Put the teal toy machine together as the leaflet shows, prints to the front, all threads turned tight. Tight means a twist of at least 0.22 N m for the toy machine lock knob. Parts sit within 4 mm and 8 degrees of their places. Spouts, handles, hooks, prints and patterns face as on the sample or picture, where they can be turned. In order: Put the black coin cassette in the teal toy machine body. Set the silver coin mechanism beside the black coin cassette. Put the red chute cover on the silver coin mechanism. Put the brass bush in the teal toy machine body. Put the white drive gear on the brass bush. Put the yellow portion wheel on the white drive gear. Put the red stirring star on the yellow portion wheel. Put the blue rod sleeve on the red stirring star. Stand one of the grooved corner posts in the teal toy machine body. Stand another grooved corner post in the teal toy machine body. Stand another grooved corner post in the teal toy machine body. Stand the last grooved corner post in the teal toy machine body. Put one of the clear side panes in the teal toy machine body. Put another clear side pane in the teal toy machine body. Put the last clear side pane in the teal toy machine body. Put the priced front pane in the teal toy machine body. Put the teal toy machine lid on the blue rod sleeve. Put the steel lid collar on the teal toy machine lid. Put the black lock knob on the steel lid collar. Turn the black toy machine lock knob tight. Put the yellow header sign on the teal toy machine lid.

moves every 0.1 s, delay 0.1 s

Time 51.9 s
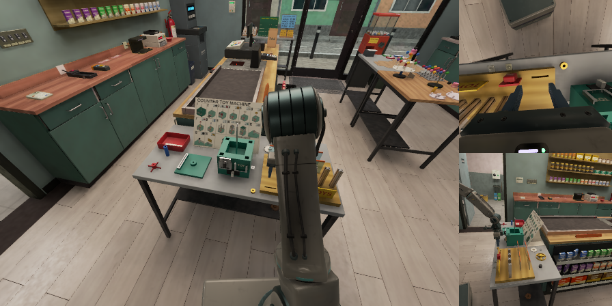C541 R554661387501600504403500523054e524545324 E499541

R538510487
R526512491
R516511495500500500500
R507509498
R502506499
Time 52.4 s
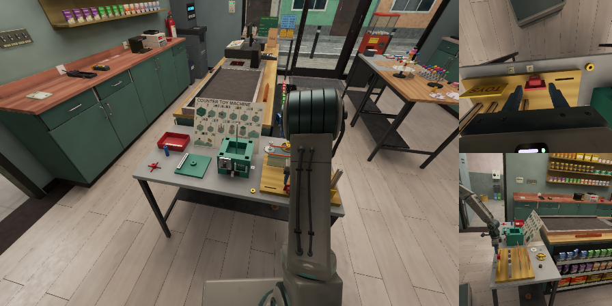C541 R569666381501600505403500523054e534546325 E499541

hold
R500501500
hold
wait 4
R500506500
R500512500
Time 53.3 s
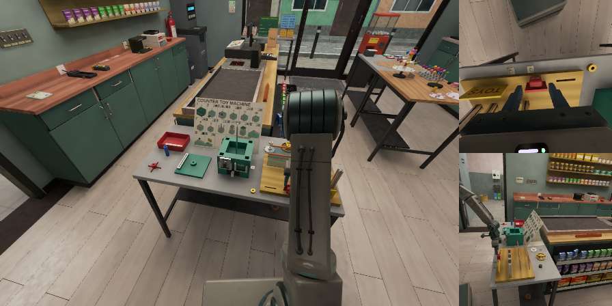C541 R569667381502600505403501523054e534547326 E499541

R500519500
R500521500
R500523500
R500522500
R500519500
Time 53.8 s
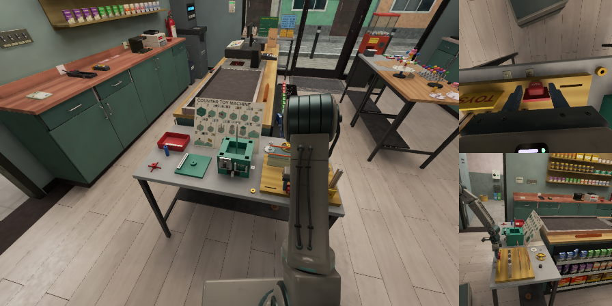C541 R569677381502600505403501523054e536551331 E499541

R500514500
R500508500
R500504500
hold
hold
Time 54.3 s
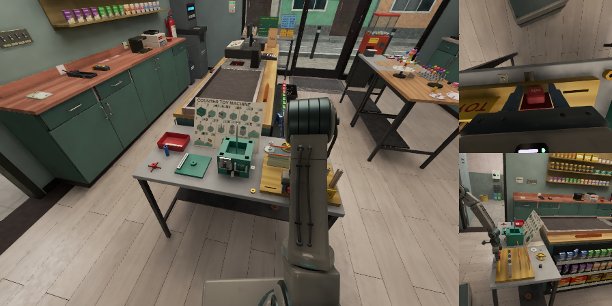C541 R569682382502600505403501523054e538554334 E499541

R500500500500500500460
R500500500500500500460
R500500500500500500460
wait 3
R500493500
R499486500
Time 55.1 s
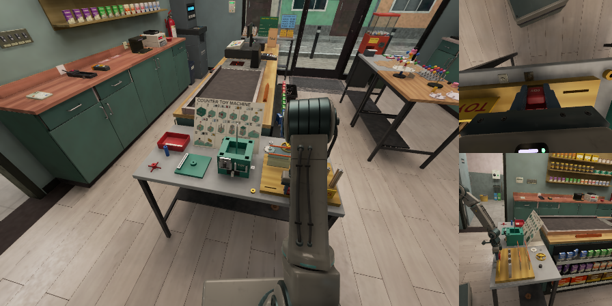C541 R569682382502600505403501523033e538554334 E499541

R492477502e487488490
R483472505
R470471510
R462474513499500500500
R456478515
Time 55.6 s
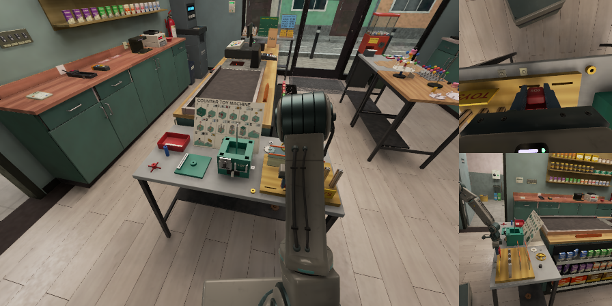C541 R563672384502600505403500523033e531549329 E499541

R455479515
R454480515499500501500
R454481515
R454482516499500501500
R454482516499500500500
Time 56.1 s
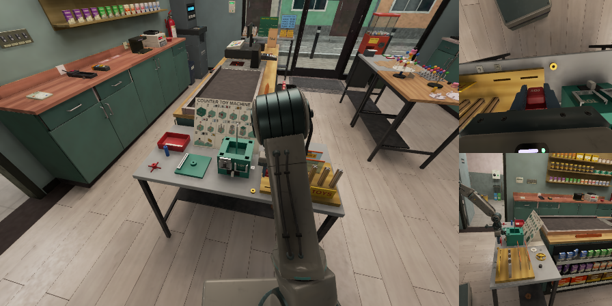C541 R540661392501600503403500523033e518547325 E499541

R455482517499500500500
R456483518499500500500
R460487519
R466491520e483513507
R476497518
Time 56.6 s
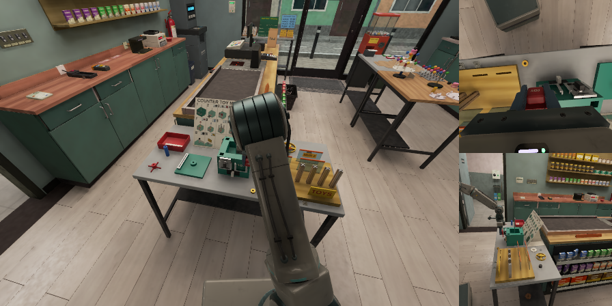C541 R518652401501600502403501524033e509549325 E499541

R486501515500500501500
R495503510
R500503506
hold
R500500501
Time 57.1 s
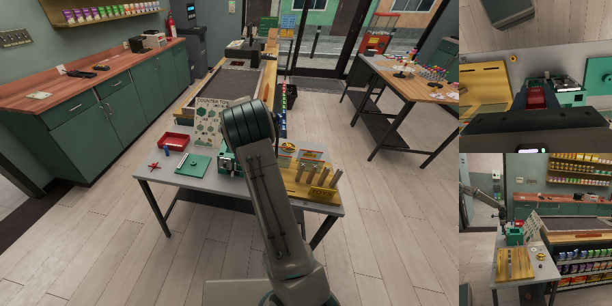C541 R511652407500600501403500524033e505554328 E499541

hold
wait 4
R500501500
R501503501
R501506501
R501506501
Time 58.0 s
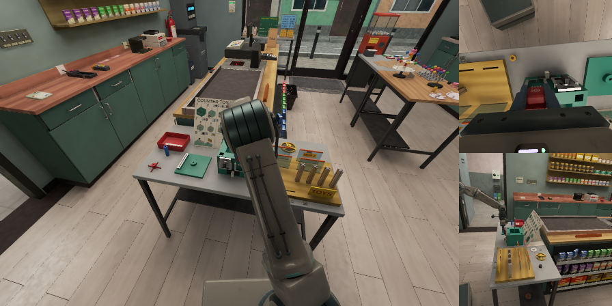C541 R511653408500600502403500524033e505554329 E499541

R500506501
R501505502
R501506502
R501506501
R500506500
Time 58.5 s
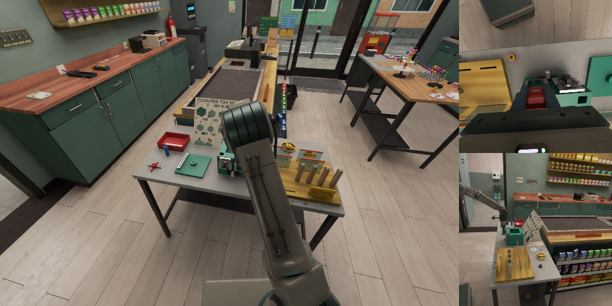C541 R512656409500600502403500523033e505556330 E499541

R500506500
R500504500
R501502500
hold
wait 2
R500505500
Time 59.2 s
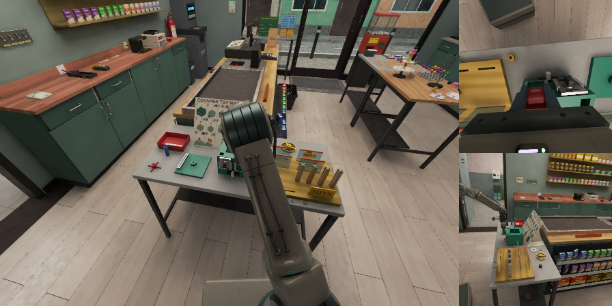C541 R512658409500600502403500524033e505557331 E499541

R500511500
R500517500
R500519500
R500517500
R500513500
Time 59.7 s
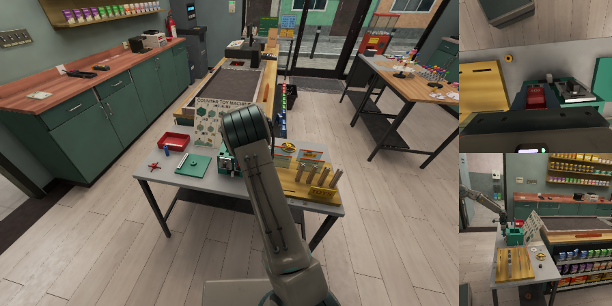C541 R512665409500600501403500524033e505560333 E499541

R500508500
hold
R500502500
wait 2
R500501500499500500511
hold
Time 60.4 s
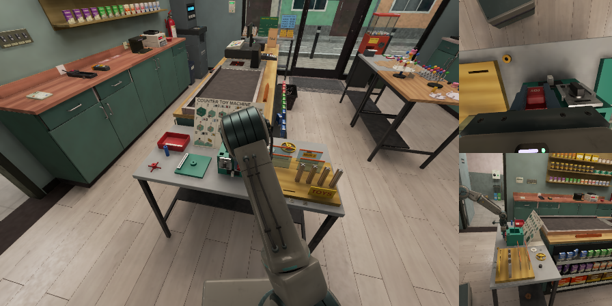C541 R512668409500600502403500524033e505561335 E499541

hold
hold
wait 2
R500493498
R499486496501500500500
R499478493502498500500
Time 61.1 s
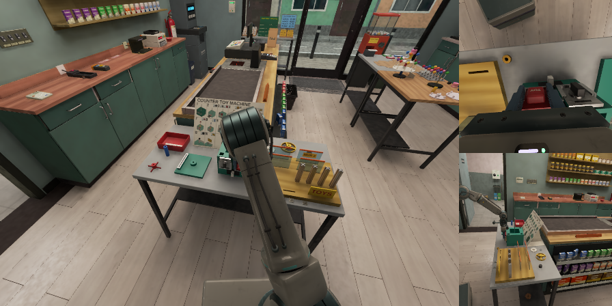C541 R512668409500600501403500524044e505561334 E499541

R500477491502495500500
R504483490504489499500
R507492490505484499500
R508498492506482499500
R508501494507482500500
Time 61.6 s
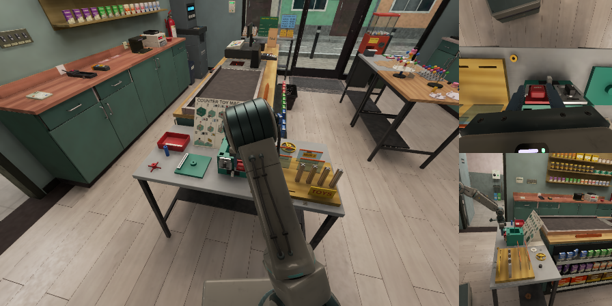C541 R512659404501600507400500510044e507552327 E499541

R508504494507482501500
R508505495507482501500
R508505496507481501500
R507505496506481501500
R507505496506482502500
